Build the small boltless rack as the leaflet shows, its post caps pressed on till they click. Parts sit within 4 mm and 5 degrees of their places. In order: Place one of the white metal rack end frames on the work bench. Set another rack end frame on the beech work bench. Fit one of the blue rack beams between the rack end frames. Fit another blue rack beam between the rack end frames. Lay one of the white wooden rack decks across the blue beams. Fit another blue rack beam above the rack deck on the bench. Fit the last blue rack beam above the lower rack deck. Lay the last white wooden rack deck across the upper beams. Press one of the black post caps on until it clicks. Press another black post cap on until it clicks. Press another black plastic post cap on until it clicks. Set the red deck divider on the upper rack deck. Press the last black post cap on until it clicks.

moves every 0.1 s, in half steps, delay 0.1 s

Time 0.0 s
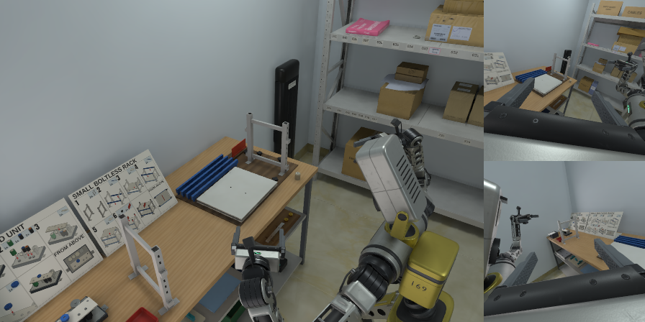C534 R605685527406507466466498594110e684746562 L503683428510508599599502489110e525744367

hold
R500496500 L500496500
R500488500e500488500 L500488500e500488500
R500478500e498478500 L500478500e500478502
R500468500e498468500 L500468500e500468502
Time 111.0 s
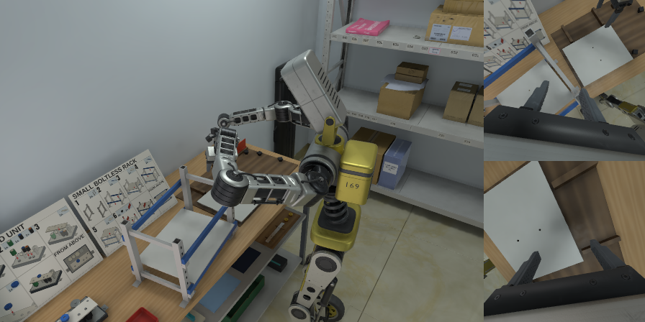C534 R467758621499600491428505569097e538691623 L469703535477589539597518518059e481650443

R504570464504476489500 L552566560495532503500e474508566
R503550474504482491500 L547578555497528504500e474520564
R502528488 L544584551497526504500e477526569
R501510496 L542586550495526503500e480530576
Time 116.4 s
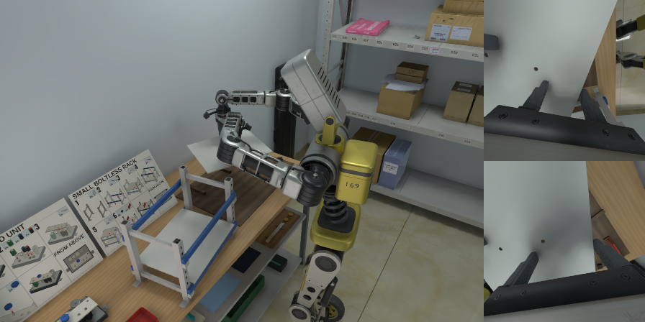C534 R471720630503600493458507591106e541670626 L478720583495599510543511410061e483661506

R500422500494518499500 L464418530508520501500
R501440494494512499500 L473438526508516501500
R500464490494504499500 L486462522
R499486484494498499500
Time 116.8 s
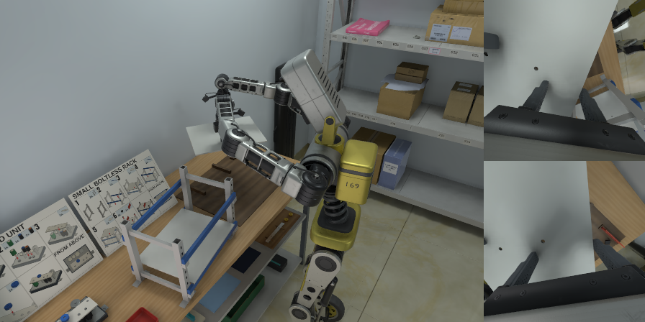C534 R471705634502600493473507596106e539664624 L470705587497599510528511405061e487658511

hold
hold
B500500503
B500500510
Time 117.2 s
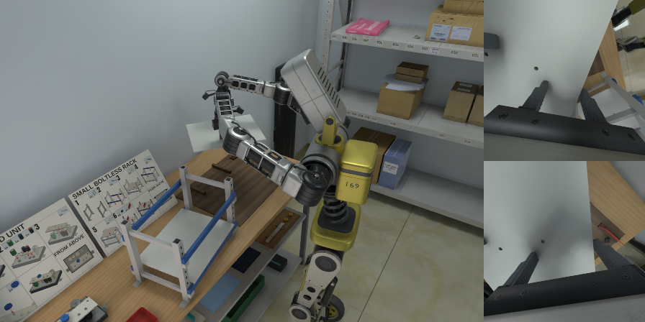C534 R471705633502600493473507596106e539664623 L470705586497599510529511405061e487658510

B500500521
L500494510 B500500532
R496496477 B500500542
B500500550
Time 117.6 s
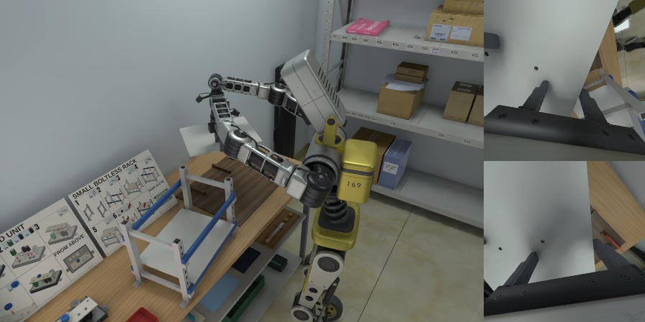C534 R458705620503600493462508592106e529664619 L463705574495599510539511409061e488658502

L500496512 B500500558
B500500566
B500500571
R502496478 B500500575
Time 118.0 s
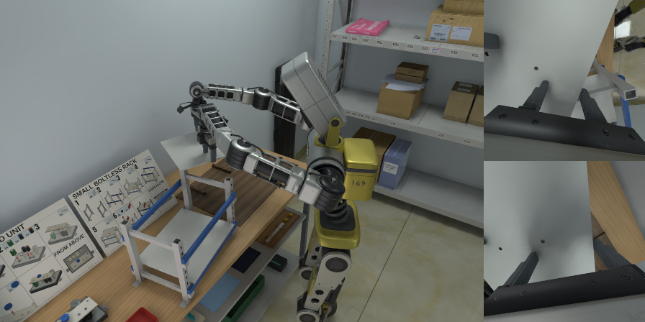C534 R441705597504600494446508584106e509664607 L454705552494599509555511417061e492658484

L498494512 B500500577
L498494512 B500500578
B500500577
B500500574
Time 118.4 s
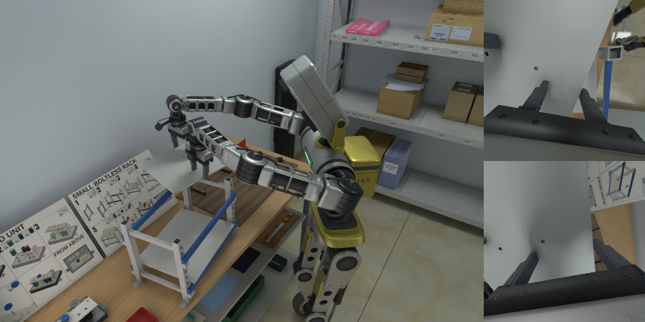C534 R425705562506600495428508569106e489664588 L448705521492599507573511432061e501658464

B500500570
B500500565
B500500558
B500500550
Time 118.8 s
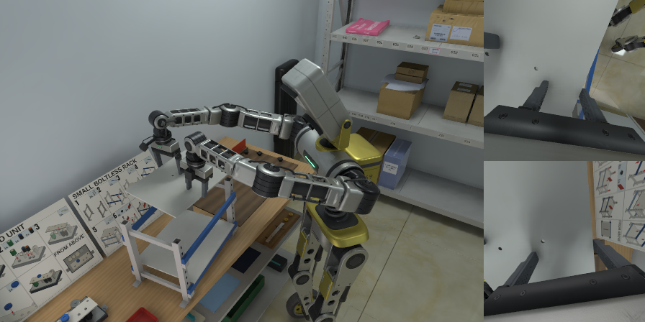C534 R418705527507600497415507552106e476664568 L450705493490599505586511450061e513658450

L493496515 B500500541
R512496488 B500500532
B500500521
B500500510
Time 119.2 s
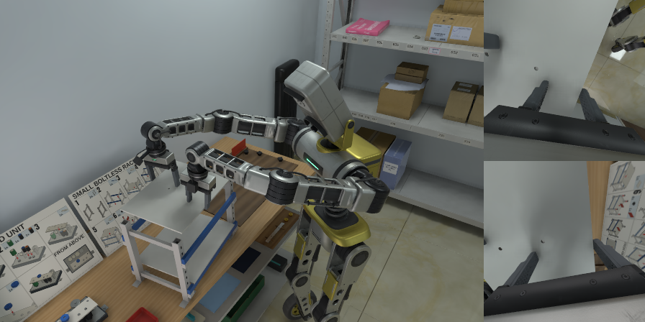C534 R417705514507600497411507544106e471664558 L452705482490599505590511457061e519658444

R514496490 L491494515
hold
hold
hold
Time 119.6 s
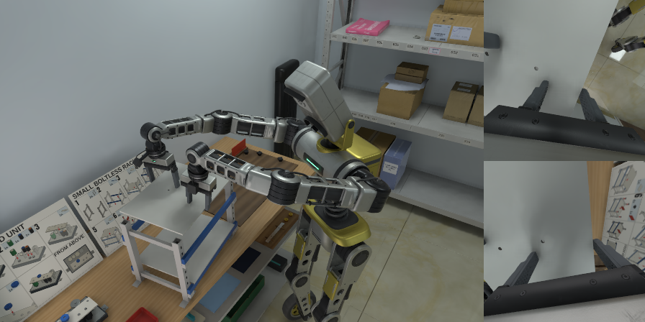C534 R417705514507600497411507544106e470664558 L452705482490599504590511457061e520658444

R512496488497492495500 L495498517505496507500
R512498492496490497500 L496498524505494507500
R514498492496490497500 L495498519
L493496515
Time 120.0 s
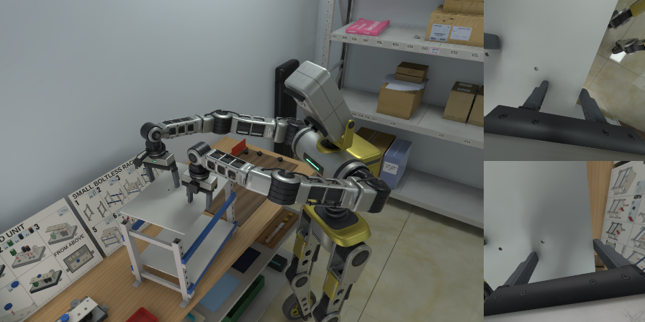C534 R417705515506600497409507542106e470664559 L453706484489599505591512459061e520658444

L492496511503498507500
L492494511
hold
hold
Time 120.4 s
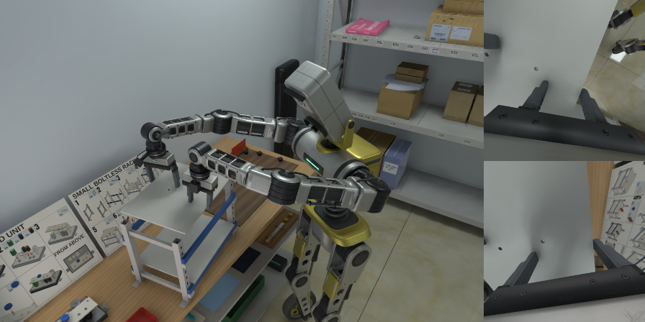C534 R417705515506600497409507541106e470664559 L453706484489599504591512460061e520658444

R514512488 L490510510
R514528488 L492526513
R512546488 L490544512
R513558486 L490556510503498505500
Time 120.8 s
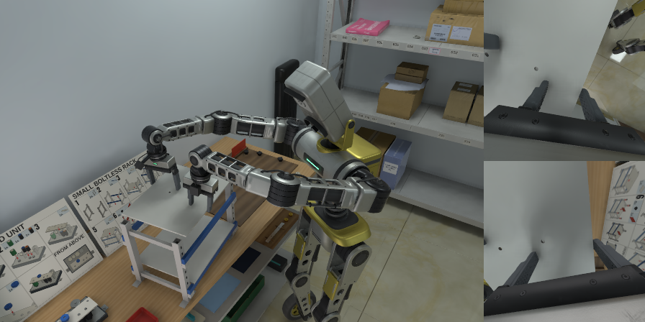C534 R417711515506600497409507541106e470667561 L453712485489599504591512460061e519661443

R515558486 L490556510
R515550486495496493500 L492546511
R515528486 L492524511
R515508484 L490506510
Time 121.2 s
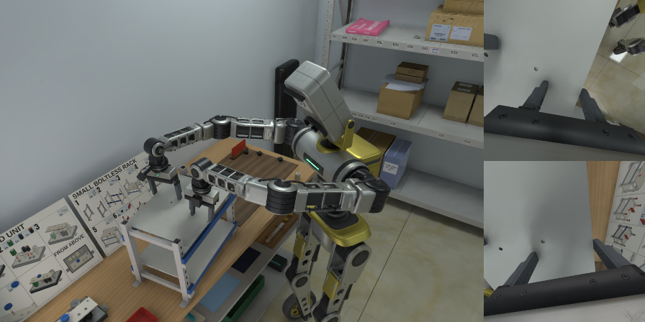C534 R417722515507600497409508542106e469672562 L453723485490599504591511460061e518666442

hold
hold
hold
R515506486 L490500508505500505500
R515514484 L490508508
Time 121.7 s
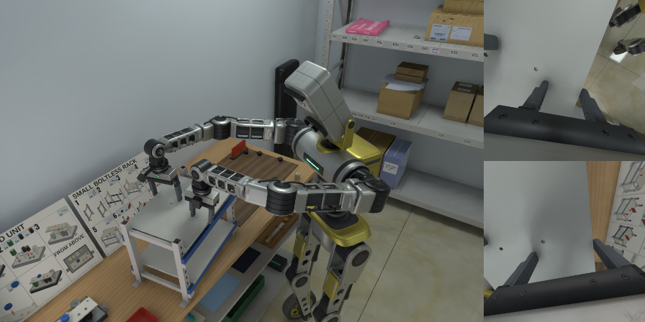C534 R417723515507600497409507542106e469672562 L453723485490599504591511459061e518666442

R515518484497496493500 L488512508
R515518486 L490514510
R515516486 L490514510
R515516486 L490512510
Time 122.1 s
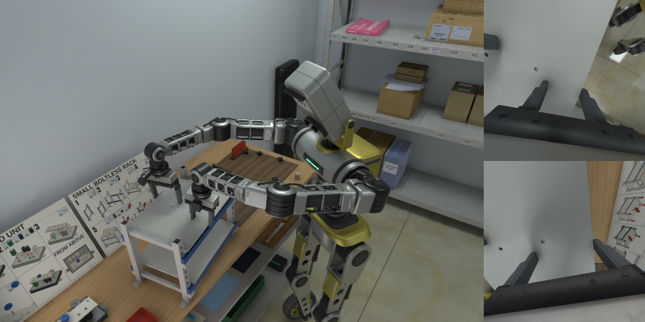C534 R417726515507600497410508542106e469674562 L453727484490599504591511459061e518668442

R515510484 L490504510
L490498510
hold
hold
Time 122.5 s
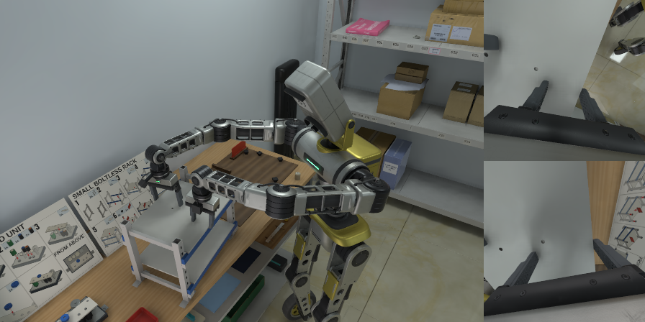C534 R417728515507600497410507542106e469675562 L453729484490599504591511459061e518669442

R495500493496494497500 L508496501504498503500
R479496502498494498500 L523494494502498502500
R476472508500498500500 L524476490500500500500
R486448508498500502492 L515454495
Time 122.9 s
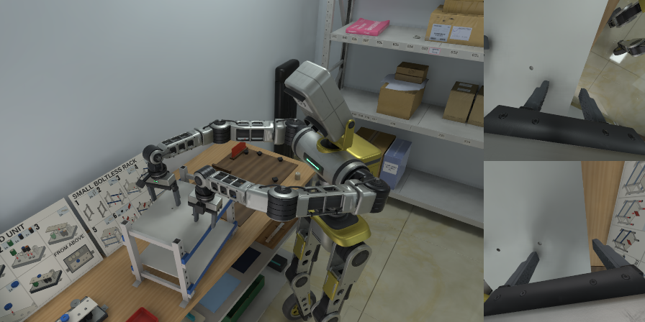C534 R414726515507600497409508540104e469674558 L456726483490599505591511460059e519667437

R504436509493506505500 L511434498
R520438514488512510488 L507424497
R532448514481514515500 L504432501
R538458515478516518489 L502450500
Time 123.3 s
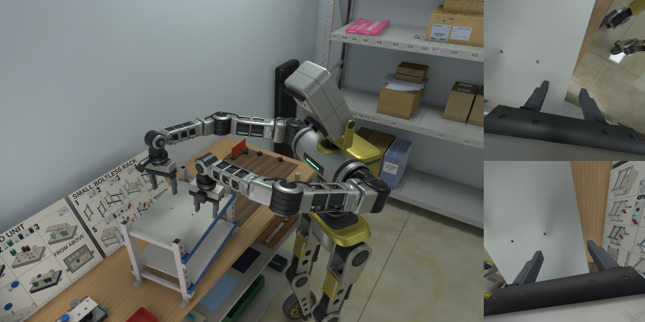C534 R417713518499599488411505546084e471669572 L458712483490599505591511460059e521660437

R540460515476518518500 L500472500
R542460516476520518488
R540462515476520518500
R540462517477518516489
